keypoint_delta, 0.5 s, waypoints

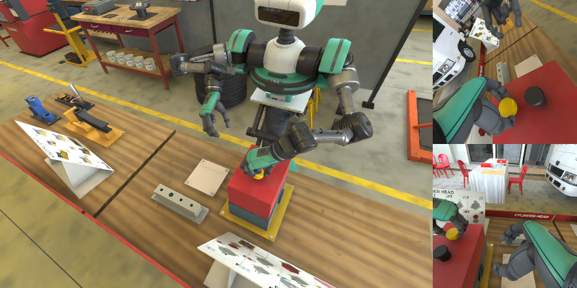R -31 528 562, 38 84 -38, -70 0 -71, 46, tips 15 16 124, 24 77 125, 6 77 125, -10 40 66, -21 39 59. L 82 588 405, 0 100 -4, 95 -1 -30, 33, tips 16 -22 124, 24 -70 125, 6 -70 125, -10 -43 56, -22 -42 50. Base. Camera 1647, -7 73 68, 100 10 0

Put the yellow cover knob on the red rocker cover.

R501499500501503503495501497t500499500i500500500m500500500r500500500l500500500 L499504500507499498495500502t500504500i500497500m500497500r500501500l500500501 B500500500
